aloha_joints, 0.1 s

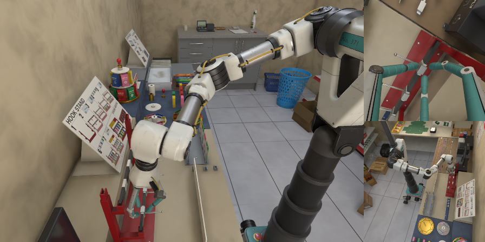R joints 67 3 -88 72 58 -80 72, 638 111 153, 17 0 -99, 99 0 17, 24, tips 0 -21 199, 15 9 199, -15 9 199. Torso joints 522. Base. Camera 531 526 760, -5 -83 -55, -100 6 0
[1.169, 0.047, -1.542, 1.257, 1.016, -1.403, 1.251, 0.14, 0.000, -0.021, 0.199, 0.015, 0.009, 0.199, -0.015, 0.009, 0.199, 0.522, 0.000, 0.000, 0.000]

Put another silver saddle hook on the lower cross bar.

[1.178, 0.103, -1.523, 1.366, 1.016, -1.448, 1.286, 0.21, 0.000, -0.023, 0.199, 0.020, 0.012, 0.200, -0.020, 0.012, 0.200, 0.522, 0.000, 0.000, 0.000]
